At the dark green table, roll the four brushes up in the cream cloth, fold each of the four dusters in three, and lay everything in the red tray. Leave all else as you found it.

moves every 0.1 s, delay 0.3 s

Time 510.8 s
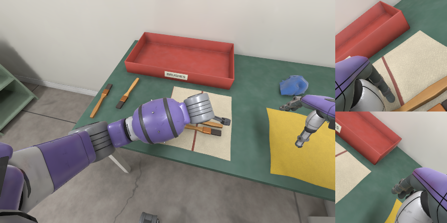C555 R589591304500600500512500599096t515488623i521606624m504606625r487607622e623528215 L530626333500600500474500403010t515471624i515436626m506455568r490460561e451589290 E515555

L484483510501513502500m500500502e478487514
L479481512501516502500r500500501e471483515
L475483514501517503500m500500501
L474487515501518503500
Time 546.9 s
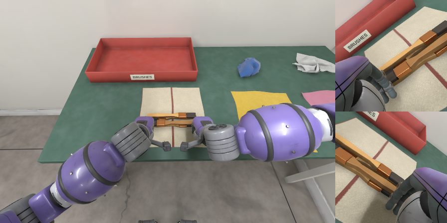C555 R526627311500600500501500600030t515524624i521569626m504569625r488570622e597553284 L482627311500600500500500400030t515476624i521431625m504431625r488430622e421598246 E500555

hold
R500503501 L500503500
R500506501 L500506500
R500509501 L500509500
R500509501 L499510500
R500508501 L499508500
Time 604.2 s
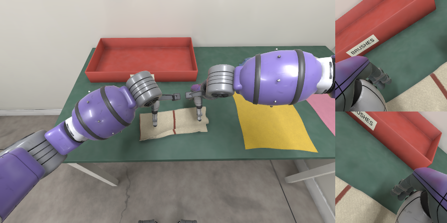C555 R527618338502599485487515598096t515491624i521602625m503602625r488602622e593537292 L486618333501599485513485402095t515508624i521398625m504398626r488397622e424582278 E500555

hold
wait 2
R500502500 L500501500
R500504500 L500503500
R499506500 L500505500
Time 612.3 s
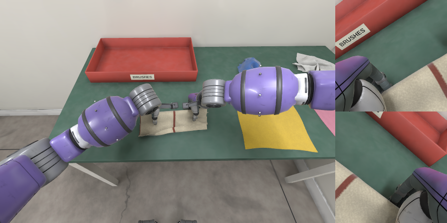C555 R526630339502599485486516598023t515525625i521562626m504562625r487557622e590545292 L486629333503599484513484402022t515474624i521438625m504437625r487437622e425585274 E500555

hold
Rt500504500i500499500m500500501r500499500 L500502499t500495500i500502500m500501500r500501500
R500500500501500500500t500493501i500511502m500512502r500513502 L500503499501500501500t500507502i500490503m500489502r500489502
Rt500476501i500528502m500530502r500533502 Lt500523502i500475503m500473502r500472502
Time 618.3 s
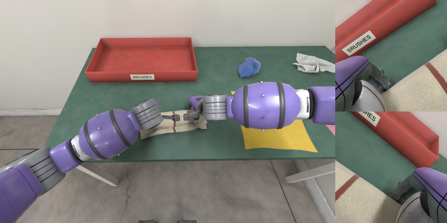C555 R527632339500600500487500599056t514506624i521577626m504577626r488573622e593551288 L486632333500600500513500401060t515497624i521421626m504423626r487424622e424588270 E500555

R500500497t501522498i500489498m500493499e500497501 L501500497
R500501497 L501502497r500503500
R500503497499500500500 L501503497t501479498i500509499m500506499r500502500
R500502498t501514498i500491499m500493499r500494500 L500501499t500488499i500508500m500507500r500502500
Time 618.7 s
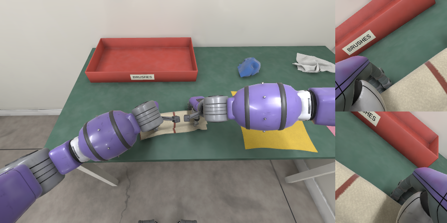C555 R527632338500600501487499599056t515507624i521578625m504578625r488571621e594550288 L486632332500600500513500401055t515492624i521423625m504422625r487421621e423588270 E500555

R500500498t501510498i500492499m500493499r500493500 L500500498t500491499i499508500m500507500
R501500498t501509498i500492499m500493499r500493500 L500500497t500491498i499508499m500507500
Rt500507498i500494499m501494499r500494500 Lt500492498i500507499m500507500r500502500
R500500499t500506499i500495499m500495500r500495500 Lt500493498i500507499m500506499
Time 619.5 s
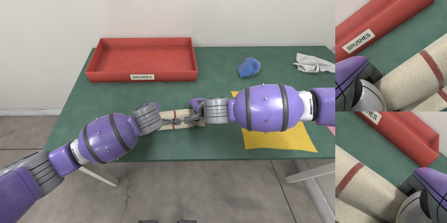C555 R527632336500600500487500599012t516533622i521560624m504561624r488561621e594550288 L486632330500600500514500401014t516467622i521439624m504437624r487427621e423589268 E500555

Rt500499501i500498500r500497500 Lt499507502i500499501m500500501
Rr500497500 Lt499506501
Ri500498500m500498500r500497500 Lt500503501
Li500501500m500501500
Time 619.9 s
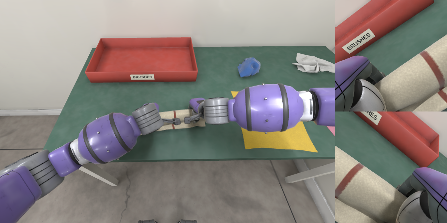C555 R527632336500600500487500599013t516531623i521559625m504559625r488557621e594550288 L486632330500600500514500401016t516469623i521439624m504438625r487428621e423589269 E500555

Rt499500500r500498500
Lt500499500
hold
hold
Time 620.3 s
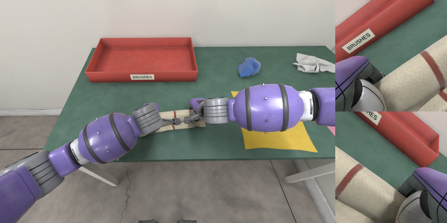C555 R527632336500600500487500599013t516530624i521558625m504558625r487554621e594550288 L486632330500600500514500401020t515474624i521439625m504439625r487428621e423589269 E500555

R500495500 L500495500i500501500m500501500
R500490500 L500489500
R500483500t500500501 L501482500t500499500e497494507
R500478500 L500478500
R500476501501501500500t500501500i500499500r500499500 L500476501501501500500
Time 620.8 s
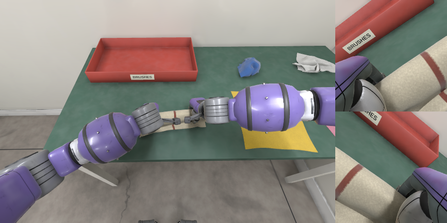C555 R527631336500600500487500599014t515529624i521558625m504558625r487553622e594550288 L486631330500600500514500401019t515474625i521439625m504439626r487428621e423589269 E500555

R500476501502502500500t500502499i500498500m500498500r500498500 L499476501502503500500t500498500m500501500
R499477502502503500500e503489501 L499476503502504500500i500501500
R499478502502503500500e501489502 L498477505502504500500
R498478504502503500500e500490503 L498478508502503500500m500502499
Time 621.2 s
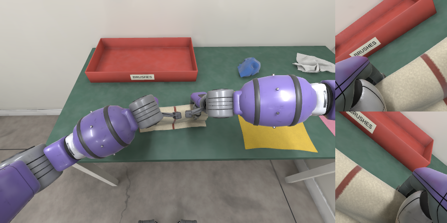C555 R527621336500600501488499599014t515528625i521557625m504557625r487552622e597545287 L486621330500600502512502401019t515473625i521439625m504439626r487428621e422586272 E500555

R498479504502504500500e500492503 L497479509502503500500i500502500
R497479505502504500500e498491504 L497480510502503500500
R496480505503503500500 L496479512503504500500
R496482506503503500500 L496482512502503500500t500497500
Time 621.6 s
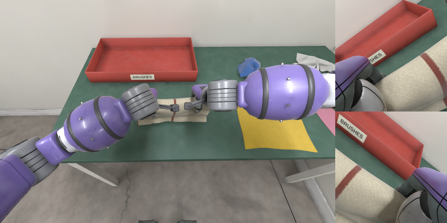C555 R526612337500600504493496600013t515528624i521557625m504556625r487551622e597541288 L485612333500600504507504400018t515473625i521440626m504440625r487428621e420583275 E500555

R497485505502503500500 L497485511502503500500
R498488504 L498489509t500497499
R498492503501501500500 L498492507501501500500t500497499i500502500m500502500
hold
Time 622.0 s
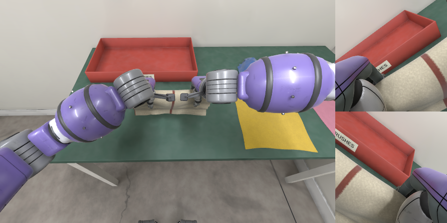C555 R525604340500600508498492600013t515528624i521557625m504556625r487551622e596538290 L484604338500600508502508400018t515473625i521440626m504440625r487428621e418579278 E500555

hold
R500499500
hold
hold
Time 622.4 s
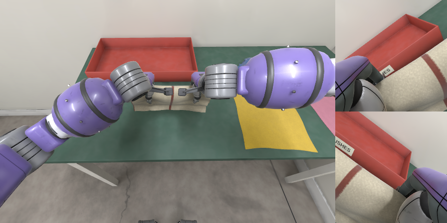C555 R524602341500600509499491600013t515528624i521557625m504556625r487551622e595538290 L483602340500600508501508400017t515473625i521441626m503441626r487428621e418578279 E500555

hold
hold
hold
L500499500
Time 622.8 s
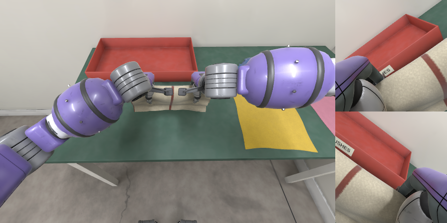C555 R524602341500600509499491600013t515528624i521557625m504556625r487551622e595538290 L483602340500600509501509400017t515473625i521441626m503441626r487428621e418578278 E500555

hold
hold
hold
L500500500
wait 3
B501500500
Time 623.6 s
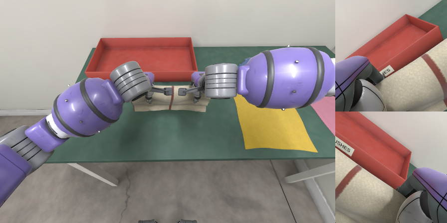C555 R524602341500600509499491600013t515528624i521557625m504556625r487551622e595538290 L483602340500600509501509400017t515473625i521441626m503441626r487428621e418578279 E500555

B503501500
B505502500
B506502500
B507502500
B509502500
B510503500
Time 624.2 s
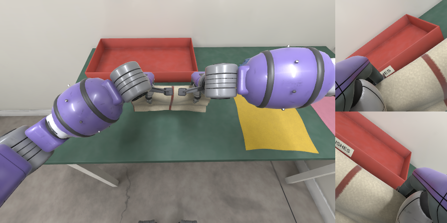C555 R524602341500600509498491600013t515528624i521557625m504556625r487551622e595538290 L483602340500600509501509400017t515473625i521441626m503441626r487428621e418578278 E500555

B510503500
B510504500
B510503501
R500500499 B510503501
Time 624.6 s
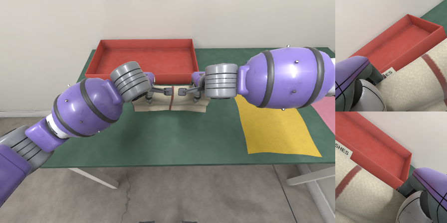C555 R524602341500600509498491600013t515528624i521557625m504556625r487551622e595538290 L483602340500600509501509400017t515473625i521441626m503441626r487428621e418578278 E500555

B509503500
B508503500
B508502500
B507502500
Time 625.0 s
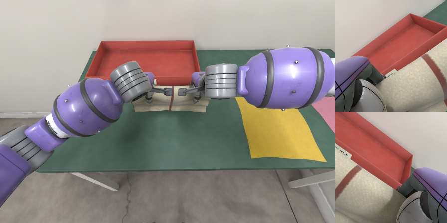C555 R524602340500600509499491600013t515528624i521557625m504556625r487551622e595538290 L483602340500600508501508400017t515473625i521441626m503441626r487428621e418578278 E500555

B505502500
B504501500
hold
hold
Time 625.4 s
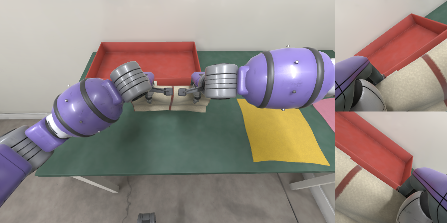C555 R524602340500600509499491600013t515528624i521557625m504556625r487551622e595538290 L483602340500600508501508400017t515473625i521441626m503441626r487428621e418578278 E500555

B501501500
B503501500
B505502500
B506502500
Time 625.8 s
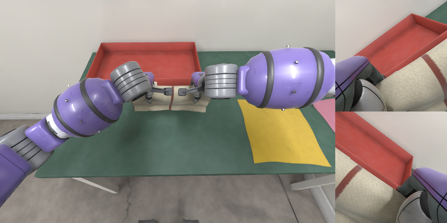C555 R524602340500600509499491600013t515528624i521557625m504556625r487551622e595538290 L483602340500600509501509400017t515473625i521441626m503441626r487428621e418578279 E500555

B507502500
B508502500
B509503500
B510503500
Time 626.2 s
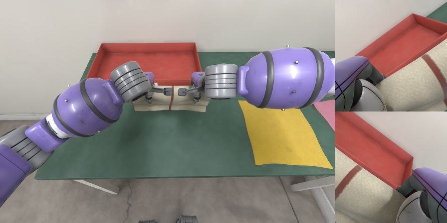C555 R524602340500600509499491600013t515528624i521557625m504556625r487551622e595538290 L483602340500600508501508400017t515473625i521441626m503441626r487428621e418578278 E500555

B510503501
B510503501
B510503500
B509503500
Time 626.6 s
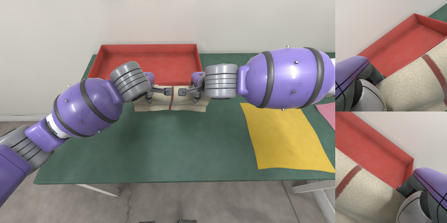C555 R524602340500600509499491600013t515528624i521557625m504556625r487551622e595538290 L483602340500600508501508400017t515473625i521441626m503441626r487428621e418578278 E500555

B509503500
B508503500
B507502500
B505502500
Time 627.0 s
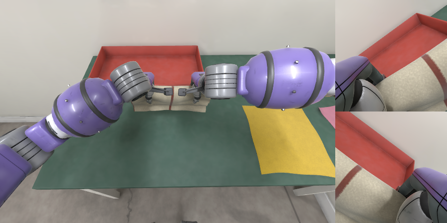C555 R524602340500600509499491600013t515528624i521557625m504556625r487551622e595538290 L483602340500600508501508400017t515473625i521441626m503441626r487428621e418578278 E500555

B504501500
hold
hold
B501501500
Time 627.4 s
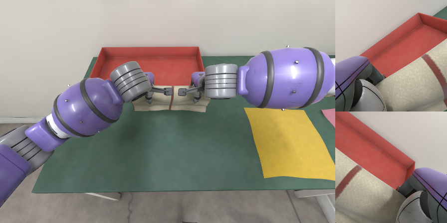C555 R524602340500600509499491600013t515528624i521557625m504556625r487551622e595538290 L483602340500600508501508400017t515473625i521441626m503441626r487428621e418578278 E500555

B503501500
B505501500
B506502500
B507502500
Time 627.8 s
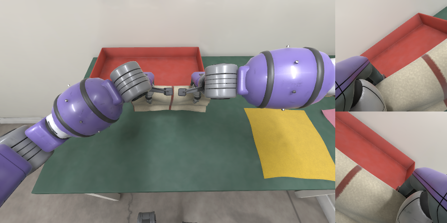C555 R524602341500600509498491600013t515528624i521557625m504556625r487551622e595538290 L483602340500600509501509400017t515473625i521441626m503441626r487428621e418578279 E500555

B508503500
B509503500
B510503500
B510503501
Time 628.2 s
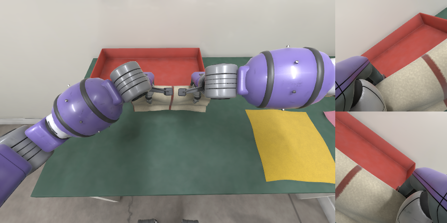C555 R524602340500600509498491600013t515528624i521557625m504556625r487551622e595538290 L483602340500600509501509400017t515473625i521441626m503441626r487428621e418578278 E500555

B510503501
B510503500
B510503500
B509503500
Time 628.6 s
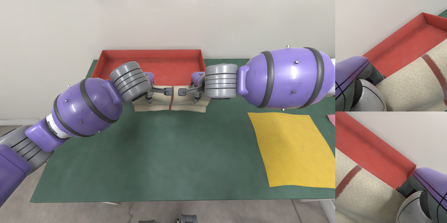C555 R524602340500600509499491600013t515528624i521557625m504556625r487551622e595538290 L483602340500600508501508400017t515473625i521441626m503441626r487428621e418578278 E500555

B508503500
B507502500
B506502500
B504501500
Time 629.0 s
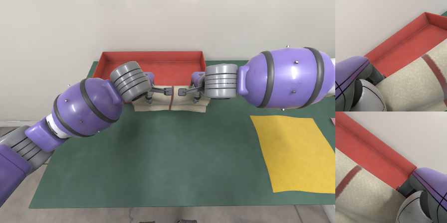C555 R524602340500600509499491600013t515528624i521557625m504556625r487551622e595538290 L483602340500600508501508400017t515473625i521441626m503441626r487428621e418578278 E500555

B503501500
hold
hold
B502501500
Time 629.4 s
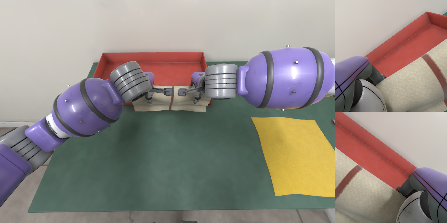C555 R524602340500600509499491600013t515528624i521557625m504556625r487551622e595538290 L483602340500600508501508400017t515473625i521441626m503441626r487428621e418578278 E500555

B505501500
B507502500
B508503500
B509503500
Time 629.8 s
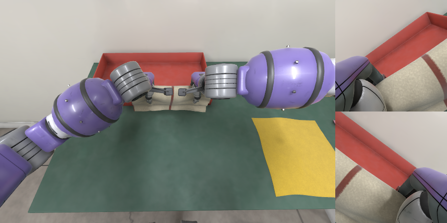C555 R524602341500600509498491600013t515528624i521557625m504556625r487551622e595538290 L483602340500600509501509400017t515473625i521441626m503441626r487428621e418578279 E500555

B510503500
B510503501
B509503501
B508502500
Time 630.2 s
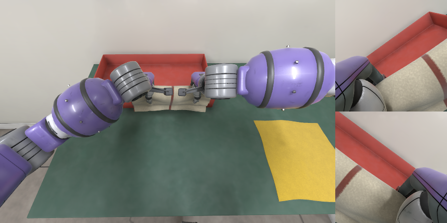C555 R524602340500600509499491600013t515528624i521557625m504556625r487551622e596538290 L483602340500600509501509400017t515473625i521441626m503441626r487428621e418578278 E500555

B507502500
B505502500
B503501500
hold
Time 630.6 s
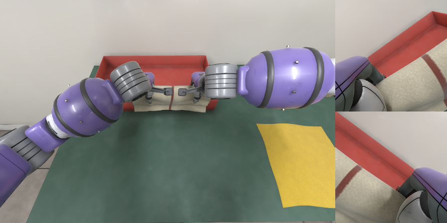C555 R524602340500600509499491600013t515528624i521557625m504556625r487551622e596538290 L483602340501600508501508400017t515473625i521441626m503441626r487428621e418578278 E500555

hold
hold
hold
hold
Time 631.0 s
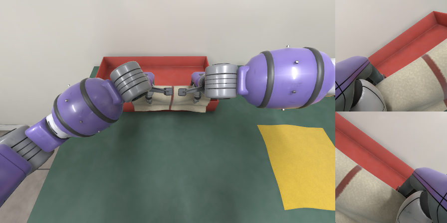C555 R524602340500600509499491600013t515528624i521557625m504556625r487551622e595538290 L483602340500600508501508400017t515473625i521441626m503441626r487428621e418578279 E500555

E500494
E500484
E500477
E500480
hold
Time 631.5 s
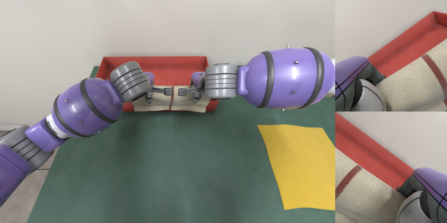C555 R524602340500600509498491600013t515528624i521557625m504556625r487551622e595538290 L483602340500600509501508400017t515473625i521441626m503441626r487428621e418578278 E500555

hold
hold
hold
hold
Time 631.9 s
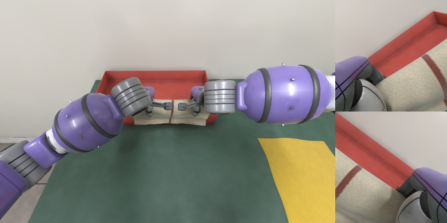C550 R524604339500600509499491600013t515528624i521557625m504556625r487551622e595539289 L483604339500600509501509400017t515473625i521441626m503441626r487428621e418580277 E500550

hold
R499497508501500500500 L499497508501500500500
R499494518502500500500 L499494518502500500500
R498492528503500500500 L498492528503500500500
R498492535503501501500 L498492535504500500500i500501499
R498494538504501501500e488497509 L498495539504500501500
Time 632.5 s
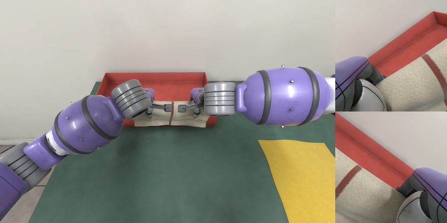C550 R524603341500600510498490600013t515528624i521557625m504556625r487551622e594539290 L483603341500600509501509400017t515473625i521441626m503441626r487428621e419579279 E500550

R499498539504500500500e487498509 L499498540504500500500
R500502540504500500500e485501510 L499502540504501500500t500498500
R500504539504500500500e484504509 L499504539504500500500
R500505539504500500500e483505509 L500505539504500500500
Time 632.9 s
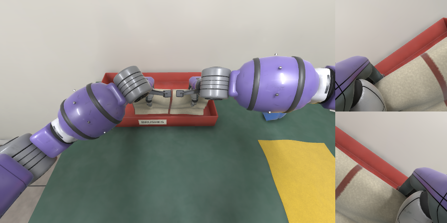C550 R523601356500599514499486599013t515528624i521557625m504556625r487551622e590538293 L482601356500599514501514401015t515472624i521442625m504442626r487428621e423576284 E500550

R500505540504500500500e481506509 L500506540504500500500
R500509539504500500500e479508509 L500509539504500500500i500501500
R500509538504500500500e477508509 L500509538504500500500
R500511537504500500500e475509508 L500510537504500500500m500501500
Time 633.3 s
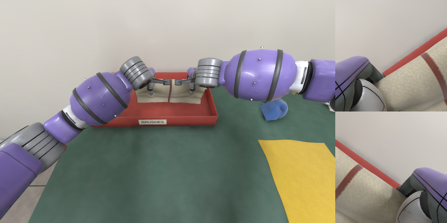C550 R523602373500598519499481598013t515528624i521557625m504556625r487551622e582540297 L482602372500598519501519402014t515471625i521442625m504442626r487428621e429573289 E500550

R500513537504500500500e471512508 L500512537505500500500
R500515536504500500500e468514507 L500515536505500500500
R500519534505500500500e463517506 L500519535504500500500
R500520531 L501520532504500500500
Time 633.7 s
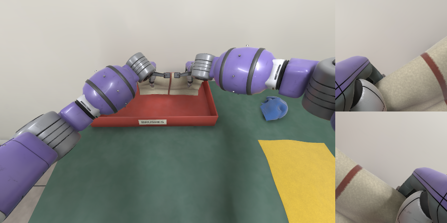C550 R523606389500597523499477597013t515528624i521557625m504556625r487551622e571543301 L482606388500597523501523403013t515471625i521442625m504442626r487428621e438569294 E500550

R499519526503500500500 L501518527504500500500
R499516520503500500500 L502517519
R499511513503500500500 L500511511502500500500
R500505506
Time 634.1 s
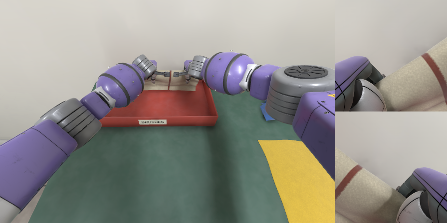C550 R523614403500596528499472596013t515528624i521557625m504556625r487551622e554550303 L482614403500596529501529404013t515471625i521442625m504442626r487428621e453562298 E500550

Li500501500
R500500501501501500500
Lt500498500m500501500
hold
